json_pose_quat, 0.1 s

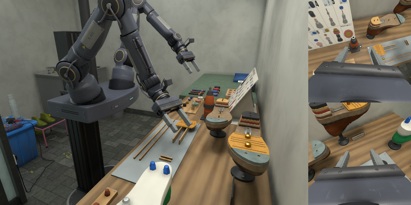R 551 -190 942, 73 -35 -59, -43 -90 1, 64. L 475 284 1067, 63 -23 -74, -34 -94 0, 70. Base. Camera 728 -788 1249, -41 85 -33, 90 43 -2
{"right": {"position": [0.551, -0.190, 0.942], "rotation": [0.103, 0.869, -0.196, 0.442], "gripper": 0.064}, "left": {"position": [0.475, 0.284, 1.067], "rotation": [0.062, 0.919, -0.163, 0.353], "gripper": 0.070}, "base": [0.000, 0.000, 0.000]}

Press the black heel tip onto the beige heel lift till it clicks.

{"right": {"position": [0.541, -0.208, 0.929], "rotation": [0.140, 0.854, -0.271, 0.422]}}
